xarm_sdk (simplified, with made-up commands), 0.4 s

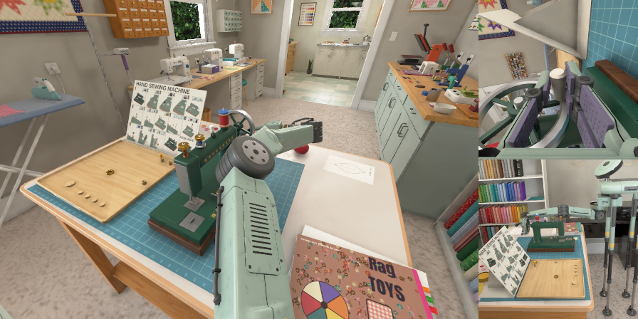R 829 352 141, -17 96 -22, -6 -24 -97, 18. Base. Head 29 34. Camera 234 43 493, 72 39 -57, 48 -88 0
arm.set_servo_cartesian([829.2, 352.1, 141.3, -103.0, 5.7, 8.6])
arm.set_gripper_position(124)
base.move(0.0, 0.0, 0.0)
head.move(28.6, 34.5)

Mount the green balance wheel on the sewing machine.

arm.set_servo_cartesian([808.8, 351.4, 143.2, -103.0, 6.1, 9.0])
arm.set_gripper_position(1)
